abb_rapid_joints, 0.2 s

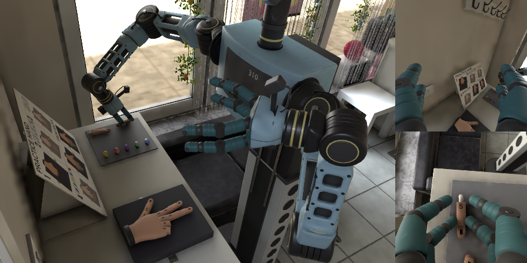R joints 73 77 -107 90 -88 84 102, 300 -460 931, -48 -1 -88, -2 100 0, 24, tips 19 -20 132, 19 20 131, -19 13 130, -19 -13 130. L joints 38 33 28 129 -86 91 -86, 411 229 1452, 61 -79 -10, -78 -62 11, 112, tips 19 66 131, 19 -66 131, -19 -66 131, -19 66 131. Torso joints 841. Base. Camera 695 618 1804, -44 -63 -63, -85 53 6
T_ROB_R: MoveAbsJ [72.7,76.9,-106.7,90.1,-88.0,84.2,101.7], vmax, fine, tool0;
T_ROB_R: g_MoveTo 23.6;
T_ROB_R: Set_thumb [18.6,-20.2,131.5];
T_ROB_R: Set_index [18.6,19.6,131.2];
T_ROB_R: Set_middle [-18.6,13.4,130.2];
T_ROB_R: Set_ring [-18.6,-13.4,130.2];
T_ROB_L: MoveAbsJ [38.4,33.3,28.0,129.3,-85.6,90.6,-86.1], vmax, fine, tool0;
T_ROB_L: g_MoveTo 111.7;
T_ROB_L: Set_thumb [18.6,66.1,131.0];
T_ROB_L: Set_index [18.6,-66.2,131.0];
T_ROB_L: Set_middle [-18.6,-66.2,131.0];
T_ROB_L: Set_ring [-18.6,66.2,131.0];
Set_torso [841.4];
Set_base [0.0,0.0,0.0];

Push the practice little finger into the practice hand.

T_ROB_R: MoveAbsJ [74.4,78.9,-105.6,92.6,-88.2,87.0,102.2], vmax, fine, tool0;
T_ROB_R: g_MoveTo 23.8;
T_ROB_R: Set_middle [-18.6,5.7,127.4];
T_ROB_R: Set_ring [-18.6,-6.1,127.3];
Set_base [0.1,-0.1,0.0];
